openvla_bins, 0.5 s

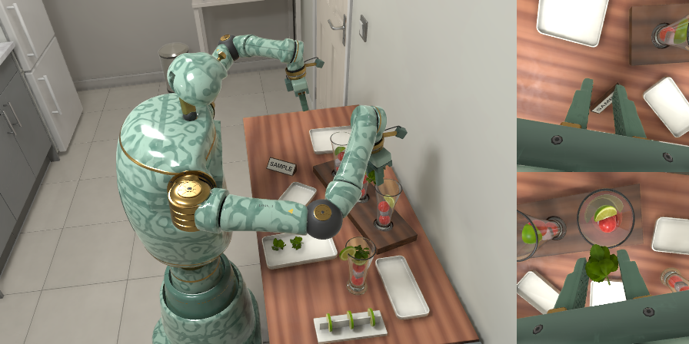R 331 13 1278, 26 68 69, 43 56 -71, 34. L 162 -237 1589, 26 73 63, 8 63 -77, 25. Base. Camera 1083, -8 -77 -64

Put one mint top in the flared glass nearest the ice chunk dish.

159 143 149 129 139 138 77 128 128 128 128 128 128 57 128 128 128
